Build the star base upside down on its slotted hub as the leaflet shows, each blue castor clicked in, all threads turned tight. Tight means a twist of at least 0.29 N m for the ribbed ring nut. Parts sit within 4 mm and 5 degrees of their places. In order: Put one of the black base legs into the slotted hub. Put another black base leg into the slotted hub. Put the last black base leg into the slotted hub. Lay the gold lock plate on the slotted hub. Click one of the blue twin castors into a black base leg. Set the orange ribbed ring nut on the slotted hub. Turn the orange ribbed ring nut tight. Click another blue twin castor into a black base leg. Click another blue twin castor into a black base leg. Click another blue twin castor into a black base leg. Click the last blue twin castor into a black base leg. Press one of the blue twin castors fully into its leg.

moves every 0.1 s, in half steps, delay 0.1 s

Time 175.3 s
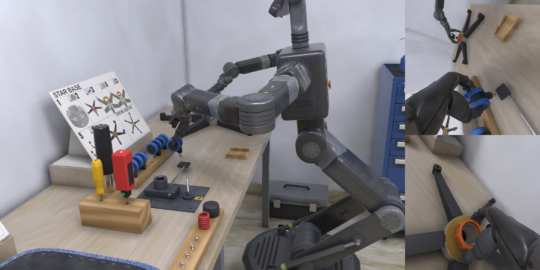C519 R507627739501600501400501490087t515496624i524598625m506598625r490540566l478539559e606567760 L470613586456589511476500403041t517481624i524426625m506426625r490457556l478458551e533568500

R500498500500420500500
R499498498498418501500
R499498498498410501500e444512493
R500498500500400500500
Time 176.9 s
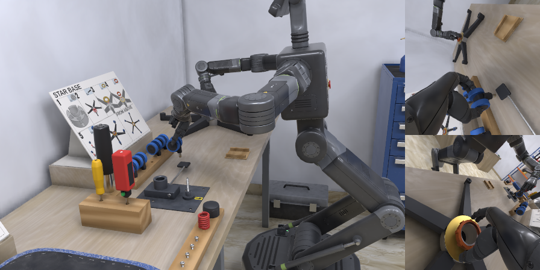C519 R507627739500600500529500404085t515497624i524596625m506597625r490540566l478539559e571572752 L470613586456589511476500403041t515481624i524426625m506426625r490457556l478458551e533567500

Rt500505500i500494500m500495500
Rt500505500i500499500m500495500
Rt500505500m500495500
Rt500505500m501500500
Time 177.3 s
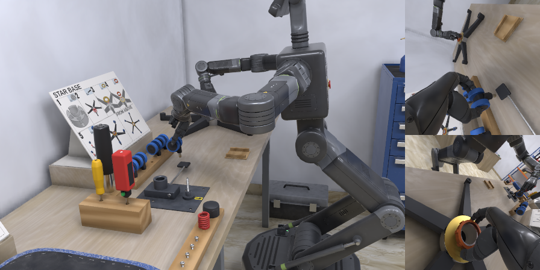C519 R507627739500600500529500404072t515504624i524591625m506590625r490540566l478539559e571572752 L470613586456589511476500403041t515481624i524426625m506426625r490457556l478458551e533567500

Rt500503500i500497500m500499500
Rt500510500i499492500m500494499r500501498l501500499
Rt501517500i499488501m500490499r500500497l501500497
R502498499500514500500t501520499i499488501m500489499
R503498501500540500500t501521498i500487500m499489499r500500497e533494517
R503500501500570500500r500500497l501501497
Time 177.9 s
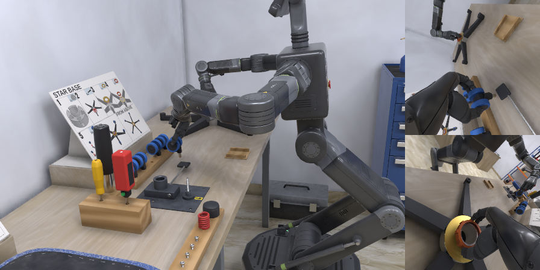C519 R507627739500600500525500403067t515507625i523590626m507588625r490540563l479539557e571572752 L470613586456589511476500403041t515481624i524426625m506426625r490457556l478458551e533568500

R503500501501594502500t502521498
R503500501501606502500r500500497
R503498501498610501500i500489500r500500497l500500498e599482526
R503498501498604501500
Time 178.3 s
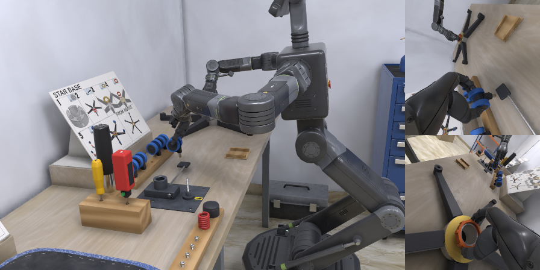C519 R507627739500600501465501406066t515507624i523589625m507588625r490540560l479540554e587571758 L470613586456589511476500403041t515481624i524426625m506426625r490457556l478458551e533567500

R503498501499594503500
R503500501501582502500r500501498l500501499
R502500499500578500500
R502500499500576500500
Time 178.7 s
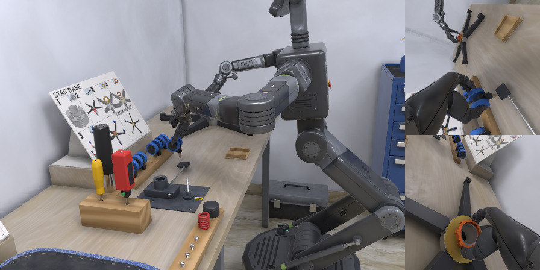C519 R507627739500600501413501450066t515507624i523589625m507588625r490540558l479540552e602567760 L470613586456589511476500403041t515481624i524426625m506426625r490457556l478458551e533568500

R502500499500574500500r499501499l500501499
R502500499500574500500
R502500499500580500500
R500500500501586502500r500502499
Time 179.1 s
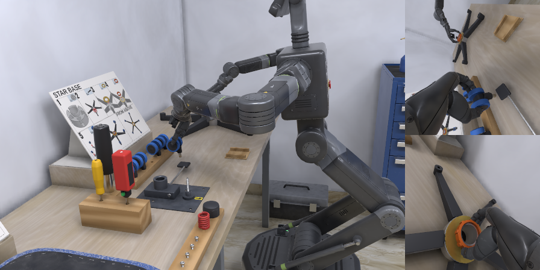C519 R507627739501600500400501502066t515507624i523589625m507588625r490541556l478541551e605566760 L470613586456589511476500403041t515481624i524426625m506426625r490457556l478458551e533568500

R500500500501594502500
R500500500500606500500
R500500500500610500500e409518484
R500498500502608499500
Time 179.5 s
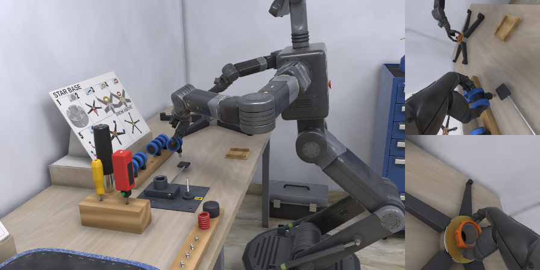C519 R507627739500600500424500565066t515507624i523589625m507588625r490543556l478542551e596570759 L471613586456589511476500403041t515481624i524426625m506426625r490457556l478458551e533568500

R500498500502594499500 Lt504462487
R500498500501572497500
R501498502501542497500
hold
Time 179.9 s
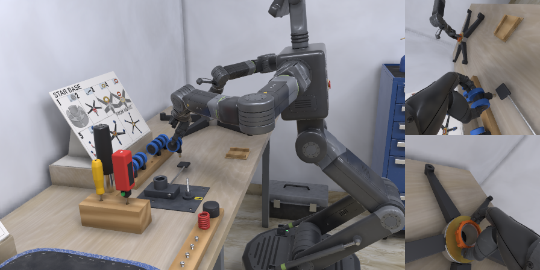C519 R507627739499600500480500598067t514506624i523589625m507587625r490543556l478542551e580574755 L470613586456589511476500403041t516481624i524426625m506426625r490457556l478458551e533568500

hold
Rt504522498m498491499
Rt503517499i501492500m499493499
Rt501506500i500497500m500498500
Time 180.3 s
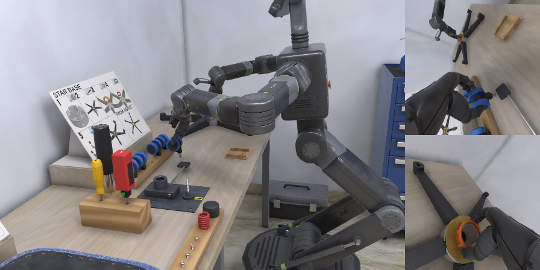C519 R507627739500600500487500599067t515506624i523589625m506587625r490543556l478542551e578574755 L470613586456589511476500403041t516481624i524426625m506426625r490457556l478458551e533568500

Rt499500500i500501500m500501500
R502498499t499499500i500501500m500502500
Rt499499500i500502500m500502500
Rt500498500i500502500m500502500
Rt500494500i500506500m500505500r500499501l500499501
Rt501492500i500508500m500508500r500499502
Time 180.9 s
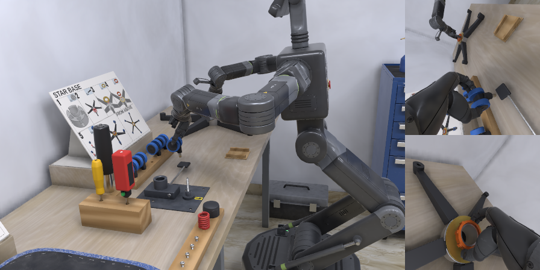C519 R507627739500600501487500599073t514503624i523592625m507590625r490543556l478542551e577574755 L470613586456589511476500403041t516481624i524426625m506426625r490457556l478458551e533568500

Rt501494500i500505500r500498506l501498505
Rr500499504l501499504
R501498502500496500500i500499500l501498504
R501498502500474500500r500498503l501499503
